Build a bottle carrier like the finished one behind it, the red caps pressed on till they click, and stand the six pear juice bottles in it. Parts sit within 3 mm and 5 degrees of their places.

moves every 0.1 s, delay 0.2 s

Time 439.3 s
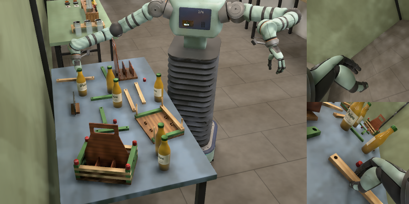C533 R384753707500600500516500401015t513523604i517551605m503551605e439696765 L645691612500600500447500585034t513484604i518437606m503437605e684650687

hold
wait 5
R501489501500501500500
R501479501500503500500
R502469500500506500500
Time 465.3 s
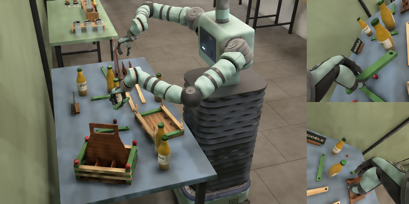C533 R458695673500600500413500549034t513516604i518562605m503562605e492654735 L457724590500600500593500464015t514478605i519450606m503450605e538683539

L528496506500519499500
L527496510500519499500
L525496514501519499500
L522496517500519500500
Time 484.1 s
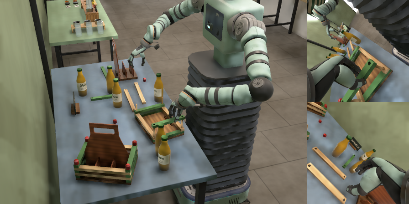C533 R476713672500600500403500474043t513512604i518567605m503567605e523671749 L522730565482598493538501408015t513475604i517448606m504448605e598662517

hold
hold
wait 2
L501508500
L501518500500500501500
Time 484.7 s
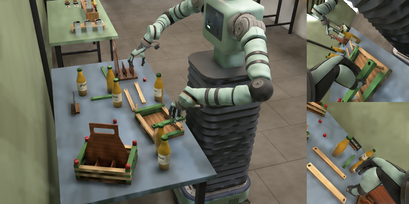C533 R476713672500600500403500474043t513512604i518567605m503567605e523671749 L522730565482598493538501408015t513475604i517448606m504448605e598662517

L501522500
L501521500
L501516500
L501510500
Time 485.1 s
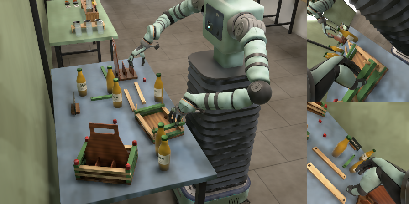C533 R476713672500600500403500474043t513512604i518567605m503567605e523671749 L522738565481598494538501408015t513475604i517448606m504448605e598666519

L501504500
hold
hold
L501498500t502488497i500508498m500504499
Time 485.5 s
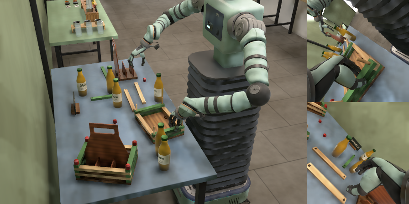C533 R476713672500600500403500474043t513512604i518567605m503567605e523671749 L522742565481598493538501408015t513475604i517448606m504448605e598669521

Lt501496499i500503499m500501499
Lt500501500i500499500m500499500
L501498500t500501500
Lt500502500i500498500m500498500
Lt500502500i500498500m500498500
Lt500506500i500494499m500495500
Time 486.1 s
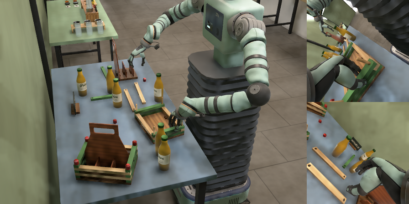C533 R476713672500600500403500474043t513512604i518567605m503567605e523671749 L522742565481598493538501408019t513477605i518446607m504446606e598669521

Lt500508500i500490499m500492500
Lt499505500i500493499
hold
hold
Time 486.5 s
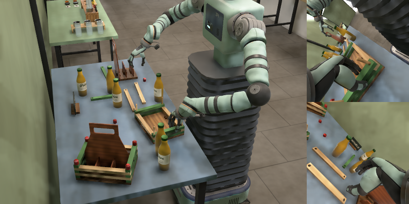C533 R476713672500600500403500474043t513512604i518567605m503567605e523671749 L522742565481598493538501408031t513483605i518439606m504440606e598669521

R502503501 L501490501
R502509501 L501483501
R501520501 L501487501
R501531500
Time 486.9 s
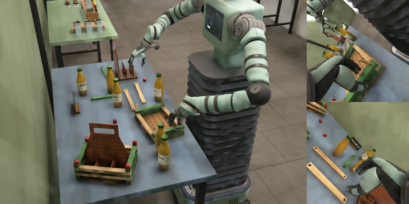C533 R476714672500600500403500474043t513512604i518567605m503567605e523671749 L522740565481598493538501408035t513484605i518437606m504437606e598668520

R501536500
R501537501 Li500501500
R501533501
R502528500
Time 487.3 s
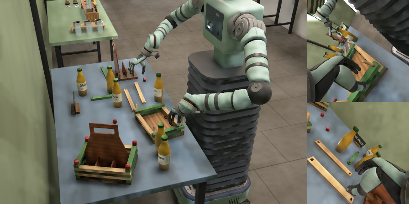C533 R476728672500600500403500474043t513512604i518567605m503567605e526676747 L522738565481598493538501408035t513484605i518437606m504437606e598667519

R501523500
R501518500
R501510501
hold
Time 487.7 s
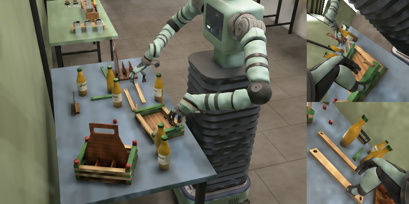C533 R476741672500600500403500474043t513512604i518567605m503567605e530681745 L522738565481598493538501408034t513484605i518438606m504437606e598667519

hold
hold
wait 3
R500507500t500505500i500495500m500495500
R500515501499500500500
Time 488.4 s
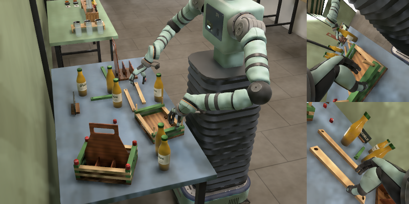C533 R476742672500600500403500474043t513512604i518567605m503567605e530682744 L522738565481598493538501408034t513484605i518438606m504437606e598667519

R500518501t500505500i500495500
R501517500t500504500i500495500m500496500e500504495
R501513500t500504500i500495500m500496500
R500508501i500495500m500496500
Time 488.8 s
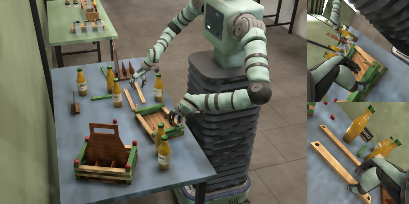C533 R476749672500600500403500474034t513516604i518562605m503563605e531684743 L522738565481598493538501408034t513484605i518438606m504437606e598667519

R501503501t500504500i500495500m500496500
Rt500504500i500495500m500496500
Ri500495500m500496500
Rt499504500i500495500m500496500
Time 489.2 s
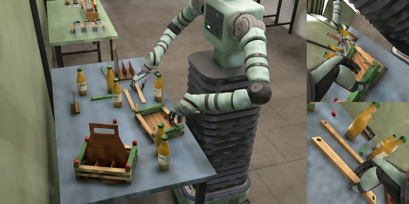C533 R476753672500600500403500474025t513520604i518556605m503558605e531685741 L522738565481598493538501408034t513484605i518438606m504437606e598667519

Rt499504500i500495500m500496500
Rt500499500i500499500m500496500
Rt500499500m500496500
Ri500500499m500498500
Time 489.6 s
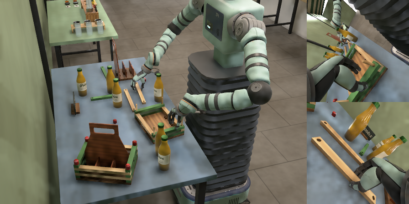C533 R476753672500600500403500474018t513523605i518552606m503553605e531685741 L522738565481598493538501408034t513484605i518438606m504437606e598667519

Rt500509498i500494498m500500499
Rt501516496i499490497m500498499
Rt502518495i499489496m500497498
Rt503516496
Rt503515496i500489496m500496498
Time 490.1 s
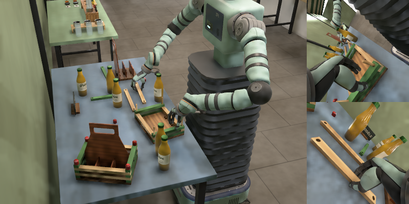C533 R476753672500600500403500474016t513523604i518551605m503552605e531685741 L522738565481598493538501408034t513484605i518438606m504437606e598667519

Ri500491498
hold
Ri499491497
hold
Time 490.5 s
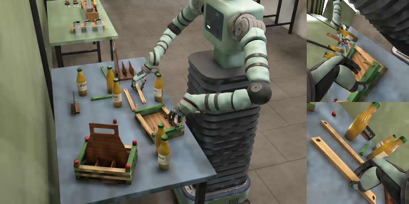C533 R476753672500600500403500474015t513524604i518551605m503552605e531685741 L522738565481598493538501408034t513484605i518438606m504437606e598667519

hold
hold
hold
R501489500 L499492499501498498500
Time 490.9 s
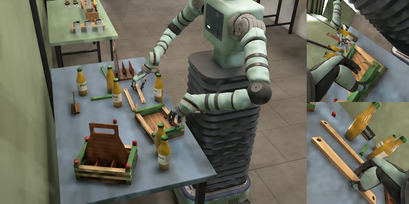C533 R476753672500600500403500474015t513524604i518551606m503552605e531685741 L522738565481598493538501408034t513484605i518438606m504437606e598667519

R501478499500499500500 L496484497501496496500
R501466497500498500500 L491479494502495494500
R501458491500498500500 L485478490503494492500
R503456481500498500500e485493496 L482481487503493492500
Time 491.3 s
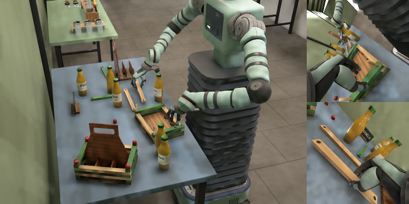C533 R476746672500600500404500473015t514524604i518552606m503552604e531684743 L521734564486599494542501409034t513484605i518438606m504437606e597665518

R504459469500497500500e482499485 L483484487503494493500
R506469459500497500500e483507472 L485488488503495495500
R508480452500497500500e484513461 L488492490503495496500
R510488448500497500500e487515456 L493495495
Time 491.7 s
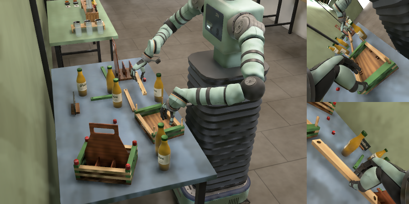C533 R477729661500600500405500469015t514524604i518552606m503552604e525681741 L513726559497600498550500414034t513484605i518438606m504437606e590660517

R513492448500497500500e490514453
R517493449500497500500e494512454
R522494452499497500500e499512455 L502499501
R528494455499497500500e504511458
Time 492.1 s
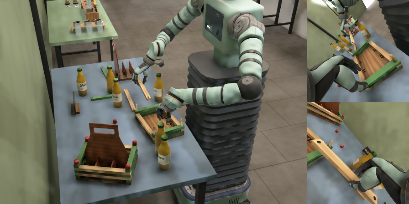C533 R481724638500600500406500465015t514524604i518552606m503552604e519687722 L510725557500600500553500415034t513484605i518438606m504437606e587659517

R533494458500497500500e507510459
R537494462499497500500
R539495466499497500500
R538496470499497500500
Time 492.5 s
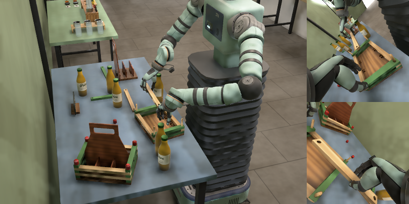C533 R494722618500600500408500461015t514524604i518552606m503552604e521692703 L511725556500600500553500415034t513484605i518438606m504437606e587659517

R536497474500497500500e515505472
R531500478500498500500e512503477
R526503482499498500500e510502482
R518508488e507501489
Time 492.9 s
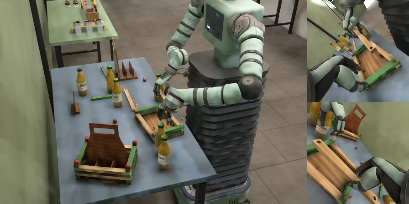C533 R510721605500600500410500457015t514524604i518552606m503552604e528696689 L511725556500600500553500415034t513484605i518438606m504437606e587659517

R511511494e503500495
R505507498
R502501501500499500500
R501499501
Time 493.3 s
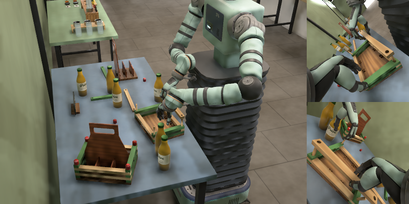C533 R517726600500600500410500456015t514524604i518552606m503552604e531697684 L511725556500600500553500415034t513484605i518438606m504437606e587660517

hold
hold
hold
R500498502
L500499502
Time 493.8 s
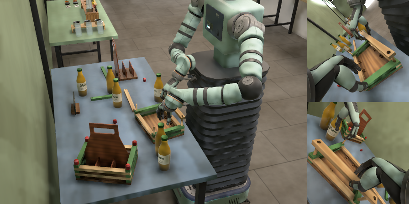C533 R517726600500600500410500455015t514524604i518552606m503552604e531697684 L511725556500600500553500415034t513484605i518438606m504437606e587660517

hold
hold
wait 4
R500500502498500499500
R500501502497500498500
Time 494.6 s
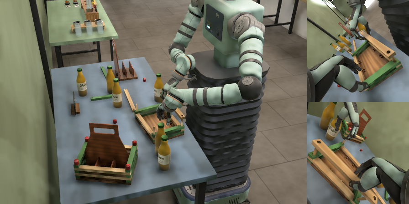C533 R517726600500600500410500455015t514524604i518552606m503552604e531697684 L511725557500600500553500415034t513484605i518438606m504437606e587660517

R500502502497499498500
R500503502496499498500
R500506502
R500508501
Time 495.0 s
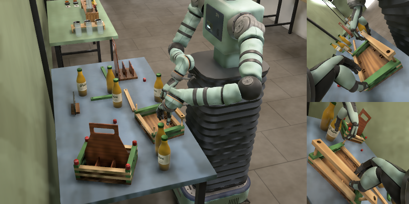C533 R517727600502600497411500455015t514524604i518552606m503552604e530696686 L511725557500600500553500415034t513484605i518438606m504437606e587660517

R500505501
hold
hold
hold
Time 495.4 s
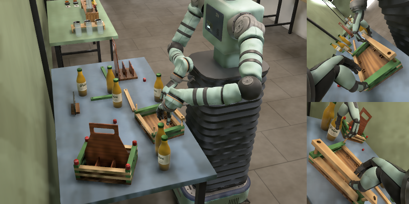C533 R516730600503600494411500455015t514524604i518552606m503552604e529696688 L511725557500600500553500415034t513484605i518438606m504437606e587660517

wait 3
R501511501
R502523502
R501520502e497499502
R501512502
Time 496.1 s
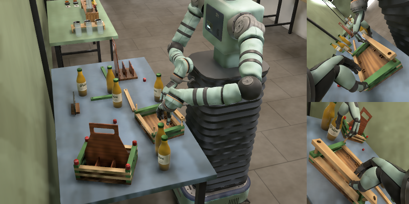C533 R517732600503600494411500455015t514524604i518552606m503552604e530697688 L511725557500600500553500415034t513484605i518438606m504437606e587660517

hold
R501500501 L501498501
hold
hold
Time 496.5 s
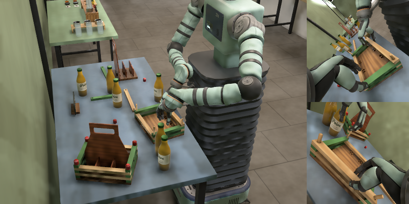C533 R517739600503600494411500455015t514524604i518552606m503552604e529696689 L511725557500600500553500415034t513484605i518438606m504437606e587660517

Rt501511497i500493498m500497499
Rt500504499i500498499m500499499
R501497501t500499500i500501500m500501500
Rt500499500i500501500m500501500
Rt500498500i500502500m500502500
R500499501t500498500i500502500m500503500
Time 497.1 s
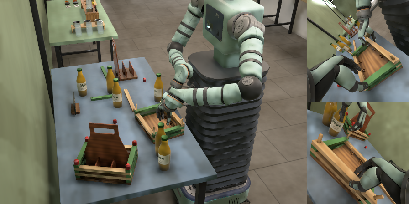C533 R517739600503600494411500455017t513523605i518553606m503553604e529696689 L511725557500600500553500415034t513484605i518438606m504437606e587660517

Rt500494500i500507500m500506500
Rt500493500i500508500m500507501
Rt500495500m500506501
hold
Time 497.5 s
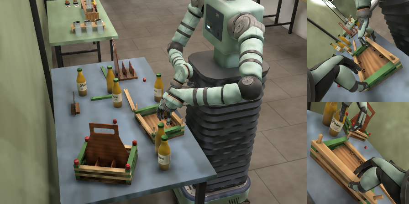C533 R517739600503600494411500455026t513519605i518558606m503557605e529696688 L511725557500600500553500415034t513484605i518438606m504437606e587660517

Rt499501500i499500500m501500500
R501492502t500496500i499505500m501505500 L501492501
R501482502t500495500m500506500 L501483500
R495473506501501500500t500495500 L502472498
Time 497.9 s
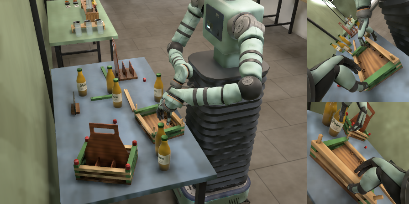C533 R517739600503600494411500455034t513516605i518562606m503562605e529696689 L511725557500600500553500415034t513484605i518438606m504437606e587660517

R488467512501502501500m500503500e496498503 L503463494
R478472520501503501500e490496512 L505459487
R467483529501504501500e486494522 L507459480
R461495534501504501500e484493529 L508463474
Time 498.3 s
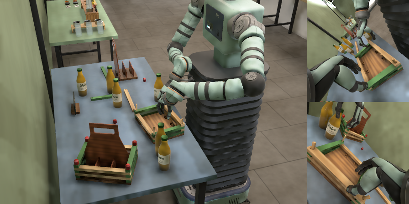C533 R514728603503600495410500456043t513511605i517567606m503567605e529696690 L511714555500600500553500415034t513484605i518438606m504437606e589653514

R461503535501503501500e484491531 L509469471
R461508535501503501500e486490531 L509476471
R461510535501504501500e487488529 L509481474
R462512534501504500500 L508490479
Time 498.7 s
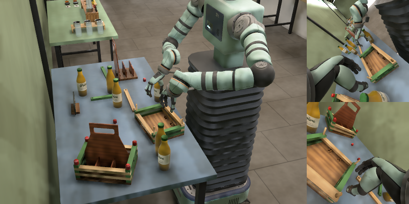C533 R498725616502600496408500461044t513511605i517567606m503568605e522693701 L514699544500600500553500415034t513484605i518438606m504437606e595641511

R462513534501503500500 L506499484
R464514532501503501500 L503502491
R466514530501503501500 L502501497
R471513526501503501500
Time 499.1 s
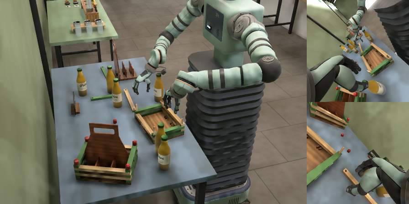C533 R481731631501600498406500465044t513511605i517567606m503568605e517688714 L517695534500600500553500415034t513484605i518438606m504437606e599637511

R476513523501503501500e494492509
R482514517
R488515512501501500500
R495510507
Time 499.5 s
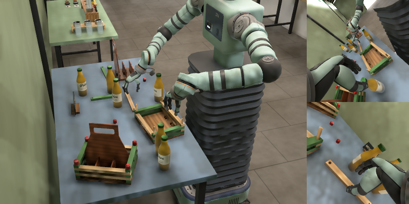C533 R468738642500600499405500470044t513511605i517567606m503568605e515684720 L518695533500600500553500415034t513484605i518438606m504437606e599637511

R499503503
hold
R501499500
hold
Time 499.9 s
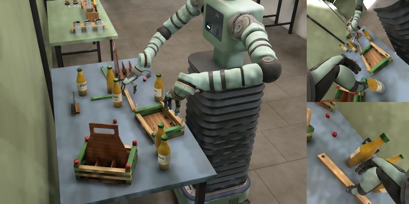C533 R464743645500600500404500471044t513511605i517567606m503568605e515684720 L518695533500600500553500415034t513484605i518438606m504437606e599637511

hold
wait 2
R501506501t500505500i500496500m500496500
R501514502499500501500t500506500i500495500m500495500
R500518502i500495500m500495500
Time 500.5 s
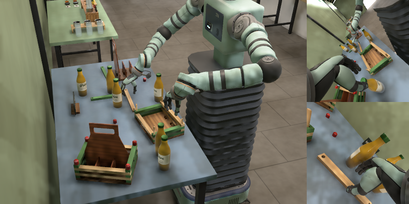C533 R464743645500600500404500471044t513511605i517567606m503568605e515684720 L518695533500600500553500415034t513484605i518438606m504437606e599637511

R500517502t500505500i500494500m500495500
R501513501t500505500i500493500m500495500
R501508501i500493500m500495500
R500503501t500505500i500493500m500495500
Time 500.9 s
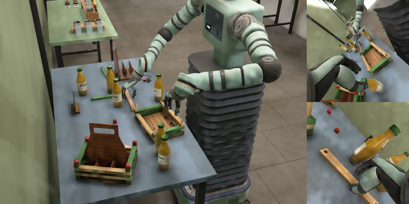C533 R464750645500600500404500471033t513517605i517561606m504562605e516686719 L518695533500600500553500415034t513484605i518438606m504437606e599637511

Rt500505500i500493500m500495500
Rt500505500i500493500m500494500
Rt500503500i500496500m500494500
Rt500500499i500498499m500494500
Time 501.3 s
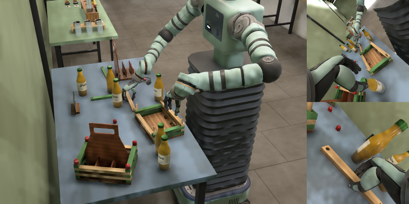C533 R464753645500600500404499471020t513522605i517553606m504556606e517687718 L518695533500600500553500415034t513484605i518438606m504437606e599637511

Rm500494500
Rt500508498i500493498m500499499
Rt501515496i500490497m500499498
Rt502521494i500487496m500497497
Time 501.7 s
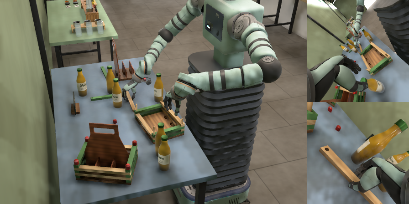C533 R464753645500600500404499471018t513521605i517551606m504550606e517687718 L518695533500600500553500415034t513484605i518438606m504437606e599637511

Rm500495497
Rt503519495i499487495
Ri499490497
hold
